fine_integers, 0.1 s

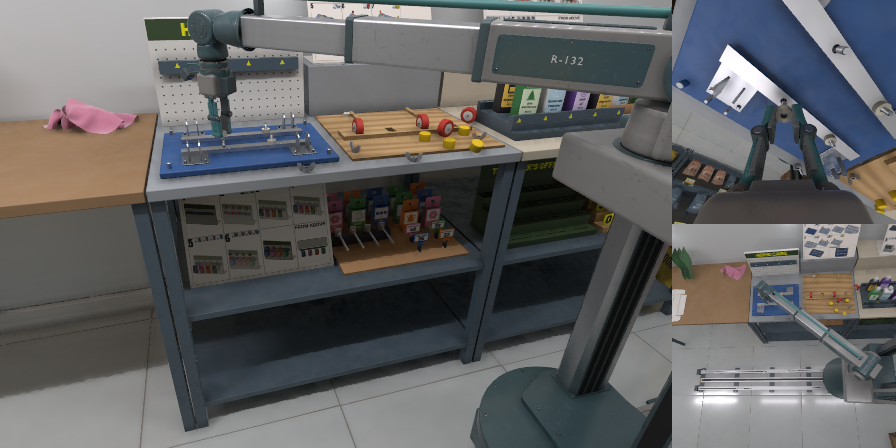R 741 -570 877, 0 0 -100, -69 -72 0, 20. Base. Camera 744 518 1202, -23 -84 -49, -97 25 1
74110,-56970,87668,29164,-11661,-36,1952,0,0,0

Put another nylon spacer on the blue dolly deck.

74071,-56877,87262,29164,-11662,-35,0,0,0,0
